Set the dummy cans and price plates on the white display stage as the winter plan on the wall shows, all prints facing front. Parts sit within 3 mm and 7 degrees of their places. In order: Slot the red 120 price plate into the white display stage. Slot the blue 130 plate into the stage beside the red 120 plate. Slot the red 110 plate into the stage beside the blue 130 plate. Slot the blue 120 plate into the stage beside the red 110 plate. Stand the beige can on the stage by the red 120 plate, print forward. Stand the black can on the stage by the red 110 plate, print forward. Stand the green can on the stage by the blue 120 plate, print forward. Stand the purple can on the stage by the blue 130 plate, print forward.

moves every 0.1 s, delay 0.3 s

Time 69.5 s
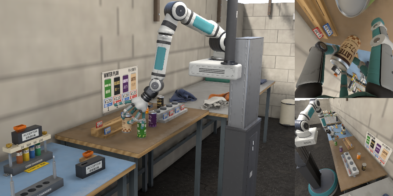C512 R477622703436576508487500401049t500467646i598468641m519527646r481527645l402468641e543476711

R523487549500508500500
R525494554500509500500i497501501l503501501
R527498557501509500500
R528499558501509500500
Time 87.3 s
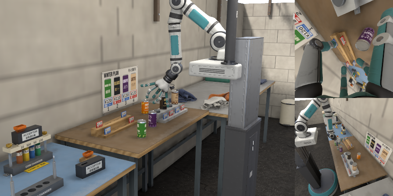C512 R511614780440579514478500402077t500453647i612464630m527538647r472538646l394466635e552462774

R497502438500495500500
R499502438500495500500
R499504443499496501500
R499507451499497501500
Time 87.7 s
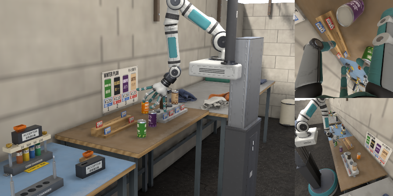C512 R506615752438578510485500401077t500453647i612464630m527538647r472538646l394466635e544464750

R498510463500497500500
R497513474
R495514485
R495513494499499500500
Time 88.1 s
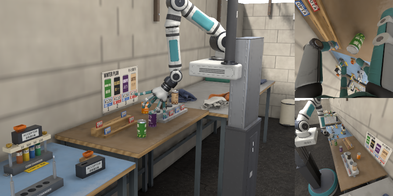C512 R506617728438578506490500400077t500453647i612464630m527538647r472538646l394466635e544466727

R497509499
R499505501
R500502501
hold
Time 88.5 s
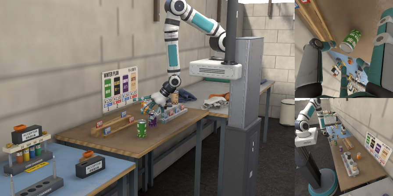C512 R503623722438578505492500400077t500453647i612464630m527538647r472538646l394466635e542472719

hold
R499503500
R496509499
R492516499
